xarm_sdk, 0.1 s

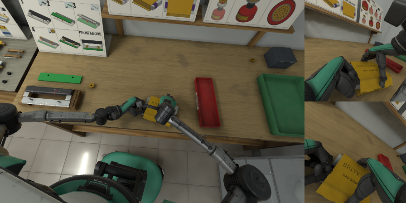R 460 -121 33, -8 2 -100, 99 -7 -8, 96, tips 15 -21 118, 21 113 120, 4 113 122, -13 114 117, -28 110 98. L 440 -44 34, 5 -82 -57, -99 5 -16, 0, tips 21 -44 80, 18 -41 122, 6 -44 74, -10 -40 66, -22 -39 60. Base. Camera 202 -108 714, 39 6 -92, 24 -97 4
right.set_servo_cartesian([460.1, -120.7, 33.3, -175.4, -0.9, 85.7])
right.set_gripper_position(850)
right.move_thumb(15.5, -21.5, 118.4)
right.move_index(20.9, 113.3, 120.2)
right.move_middle(4.3, 113.5, 121.6)
right.move_ring(-12.7, 114.5, 117.2)
right.move_little(-28.2, 110.1, 98.3)
left.set_servo_cartesian([439.8, -43.9, 33.7, -164.2, -53.7, -105.6])
left.set_gripper_position(0)
left.move_thumb(21.3, -44.1, 80.2)
left.move_index(18.5, -41.0, 121.6)
left.move_middle(5.9, -43.7, 74.1)
left.move_ring(-10.2, -40.1, 66.3)
left.move_little(-22.1, -38.6, 59.7)
base.move(0.0, 0.0, 0.0)

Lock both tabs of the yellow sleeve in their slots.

right.set_servo_cartesian([461.6, -121.3, 28.8, -177.0, -0.7, 85.7])
right.move_thumb(15.4, -10.7, 122.4)
right.move_index(20.9, 108.2, 122.2)
right.move_middle(4.3, 110.5, 122.6)
right.move_ring(-12.7, 107.6, 121.1)
right.move_little(-28.2, 105.2, 102.2)
left.set_servo_cartesian([440.0, -41.9, 23.2, -165.2, -52.8, -104.8])
left.move_thumb(21.2, -43.7, 80.7)
left.move_index(17.5, -43.7, 122.6)
left.move_middle(5.9, -43.7, 74.0)
left.move_ring(-10.1, -39.7, 66.5)
left.move_little(-22.4, -38.2, 59.4)
